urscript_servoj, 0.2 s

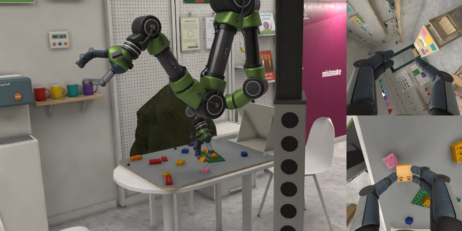R joints 10 -13 87 16 -109 24, 294 -227 808, 3 0 -100, 83 -56 2, 26, tips 0 -21 145, 12 22 146, -12 22 146. L joints 46 12 135 0 -107 -45, 491 551 1322, 91 28 -29, -39 38 -84, 43, tips 0 30 145, 12 -29 146, -12 -29 146. Torso joints 799. Base. Camera -111 1639 1422, 28 -94 -20, -96 -28 -4
servoj([0.1709, -0.2283, 1.5105, 0.2825, -1.8970, 0.4203]) # right
rq_move(202) # right
set_thumb([0.000, -0.021, 0.145]) # right
set_index([0.012, 0.022, 0.146]) # right
set_middle([-0.012, 0.022, 0.146]) # right
servoj([0.8008, 0.2072, 2.3553, 0.0047, -1.8601, -0.7912]) # left
rq_move(169) # left
set_thumb([0.000, 0.030, 0.145]) # left
set_index([0.012, -0.029, 0.146]) # left
set_middle([-0.012, -0.029, 0.146]) # left
set_torso([0.799])
set_base([0.000, 0.000, 0.0000])

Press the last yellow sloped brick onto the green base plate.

servoj([0.2791, -0.2157, 1.5066, -0.0580, -1.9622, -0.0951]) # right
rq_move(232) # right
set_thumb([0.000, -0.006, 0.139]) # right
set_index([0.012, 0.009, 0.143]) # right
set_middle([-0.012, 0.009, 0.142]) # right
rq_move(168) # left
set_thumb([0.000, 0.030, 0.146]) # left
set_index([0.012, -0.030, 0.146]) # left
set_middle([-0.012, -0.030, 0.146]) # left
set_base([0.000, 0.000, 0.0002])
